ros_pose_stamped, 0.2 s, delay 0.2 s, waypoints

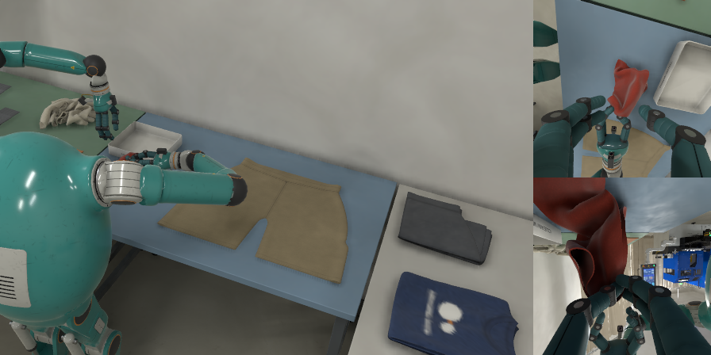R 431 -66 939, -6 98 -18, -100 -6 -1, 0, tips 0 -6 147, 12 0 146, -12 6 149. L 446 7 1028, 0 -17 -99, 100 6 -1, 45, tips 0 32 145, 12 -30 147, -12 -31 147. Base. Camera -1027 -789 2093, 79 14 -60, 23 -97 9
right_pose: {position: {x: 0.4312, y: -0.0659, z: 0.9386}, orientation: {x: -0.561, y: 0.527, z: 0.463, w: 0.440}}
right_gripper: {position: 0.0000}
right_thumb: {thumb_x: 0.0000, thumb_y: -0.0063, thumb_z: 0.1468}
right_index: {index_x: 0.0115, index_y: -0.0002, index_z: 0.1463}
right_middle: {middle_x: -0.0115, middle_y: 0.0059, middle_z: 0.1489}
left_pose: {position: {x: 0.4457, y: 0.0073, z: 1.0282}, orientation: {x: 0.684, y: 0.725, z: -0.061, w: 0.060}}
left_gripper: {position: 0.0450}
left_thumb: {thumb_x: 0.0000, thumb_y: 0.0315, thumb_z: 0.1454}
left_index: {index_x: 0.0115, index_y: -0.0304, index_z: 0.1467}
left_middle: {middle_x: -0.0115, middle_y: -0.0306, middle_z: 0.1465}
base: {forward: 0.0000, left: 0.0000, turn_left: 0.000}

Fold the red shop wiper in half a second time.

right_pose: {position: {x: 0.4317, y: -0.0660, z: 0.9403}, orientation: {x: -0.561, y: 0.527, z: 0.463, w: 0.440}}
right_gripper: {position: 0.0008}
right_thumb: {thumb_x: 0.0000, thumb_y: 0.0107, thumb_z: 0.1382}
right_index: {index_x: 0.0115, index_y: -0.0095, index_z: 0.1416}
right_middle: {middle_x: -0.0115, middle_y: -0.0100, middle_z: 0.1413}
left_pose: {position: {x: 0.4458, y: 0.0078, z: 1.0312}, orientation: {x: 0.684, y: 0.725, z: -0.061, w: 0.060}}
left_gripper: {position: 0.0459}
left_thumb: {thumb_x: 0.0000, thumb_y: 0.0320, thumb_z: 0.1454}
left_index: {index_x: 0.0115, index_y: -0.0306, index_z: 0.1465}
left_middle: {middle_x: -0.0115, middle_y: -0.0308, middle_z: 0.1464}
base: {forward: 0.0000, left: 0.0000, turn_left: -0.001}
